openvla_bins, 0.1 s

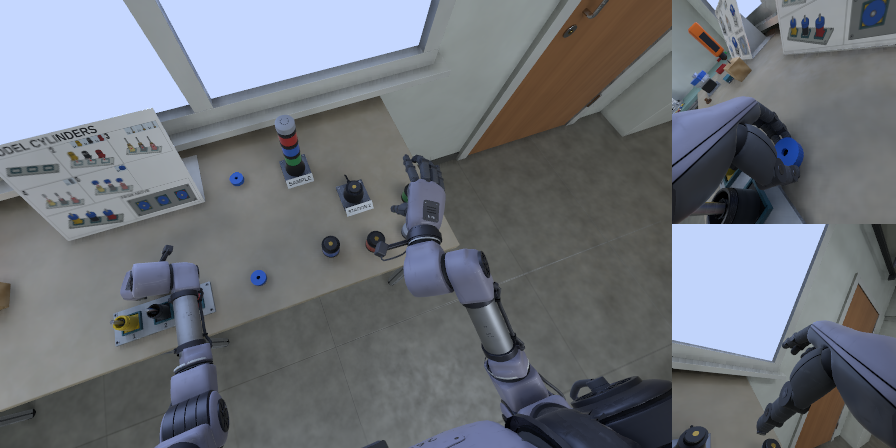R 150 -87 636, -13 -42 90, 24 -89 -38, 96, tips 15 -12 123, 26 105 124, 5 106 125, -16 106 122, -40 102 103. L -512 171 813, 0 36 93, 100 7 -3, 37, tips 15 -19 124, 23 -71 125, 5 -72 125, -11 -40 62, -27 -38 56. Base. Camera 1685, 0 -36 -93

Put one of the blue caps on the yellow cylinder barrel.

128 128 128 128 128 128 255 128 128 128 128 128 128 128 128 128 128 128 128 128 128 128 128 126 123 128 128 128 59 128 127 128 128 128 128 128 128 128 128 128 128 128 128 127 128 128 128
